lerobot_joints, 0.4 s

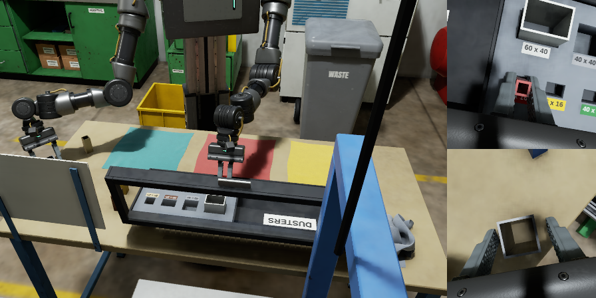R joints 26 13 82 79 -4 -104 -106, 359 -637 49, 36 21 -91, 50 -87 0, 63. L joints 33 -13 -34 63 -9 -73 25, 619 -60 85, 39 -15 -91, -36 -93 0, 15. Torso joints 936. Base. Camera 1502 -243 884, -79 16 -60, 20 98 0
{"right_j1.pos": 26.1, "right_j2.pos": 12.6, "right_j3.pos": 82.3, "right_j4.pos": 79.3, "right_j5.pos": -4.0, "right_j6.pos": -104.2, "right_j7.pos": -105.7, "right_grip.pos": 57, "left_j1.pos": 33.2, "left_j2.pos": -12.5, "left_j3.pos": -34.4, "left_j4.pos": 62.9, "left_j5.pos": -8.6, "left_j6.pos": -72.9, "left_j7.pos": 25.3, "left_grip.pos": 14, "t1.pos": 936.0, "forward.pos": 0.0, "left.pos": 0.0, "turn_left.pos": 0.0}

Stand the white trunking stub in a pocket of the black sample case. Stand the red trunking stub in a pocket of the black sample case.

{"right_j1.pos": 26.1, "right_j2.pos": 12.6, "right_j3.pos": 82.3, "right_j4.pos": 79.3, "right_j5.pos": -4.0, "right_j6.pos": -104.2, "right_j7.pos": -105.7, "right_grip.pos": 57, "left_j1.pos": 33.3, "left_j2.pos": -12.5, "left_j3.pos": -35.0, "left_j4.pos": 60.9, "left_j5.pos": -8.1, "left_j6.pos": -70.9, "left_j7.pos": 25.3, "left_grip.pos": 11, "t1.pos": 936.0, "forward.pos": 0.1, "left.pos": 0.0, "turn_left.pos": 0.0}
